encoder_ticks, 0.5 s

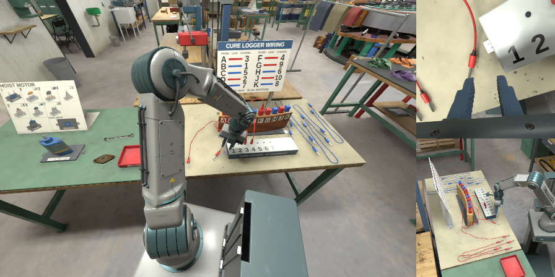R joints 70 30 -50 117 44 55 -51, -41 -424 104, 21 -6 -98, -97 8 -22, 28. Torso joints 528. Base. Head -77 47. Camera -59 72 679, 15 -66 -73, -97 -22 0
2844,2390,1483,3376,2554,2672,1465,28,528,0,0,2048,1172,2583

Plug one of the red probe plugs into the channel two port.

2778,2511,1465,3265,2468,2843,1727,28,528,0,0,2048,1172,2583
